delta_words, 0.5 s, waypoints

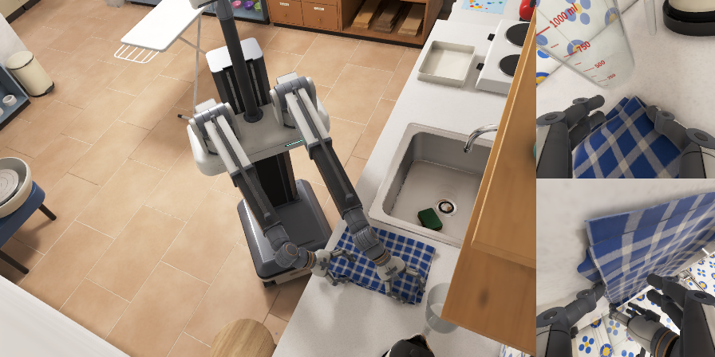R 39 1395 644, 80 60 0, 33 -44 83, 54, tips 0 -36 145, 12 35 146, -12 35 147. L 235 1396 543, 54 65 -53, -84 41 -37, 54, tips 0 36 145, 12 -35 147, -12 -35 147. Camera 2336, -14 78 61, 98 17 0

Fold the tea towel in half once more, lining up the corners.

R down 2 tipaway 0 open 3t500498500i500501500m500500500 L right 7 down 2 near 2 tipaway 0 open 2t500501500i500500500m500500500
